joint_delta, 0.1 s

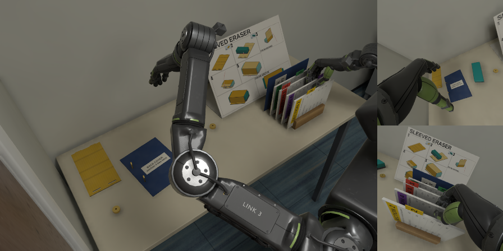R joints 115 112 -103 125 -100 53 -144, 382 -430 953, 24 29 -93, 95 -26 17, 11, tips 16 35 124, 21 61 125, 4 60 125, -13 61 122, -28 63 109. L joints 115 20 -74 70 -105 97 -133, 571 92 1179, 0 0 -100, -100 0 0, 96, tips 15 12 123, 21 -106 124, 4 -106 125, -13 -107 122, -28 -104 102. Torso joints 335. Base. Camera 43 564 1748, 51 -48 -72, -74 -67 -7

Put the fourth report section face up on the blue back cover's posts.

R499501498500499499500492t499503500i500494500m500496500r500494500l500494500 B500500500
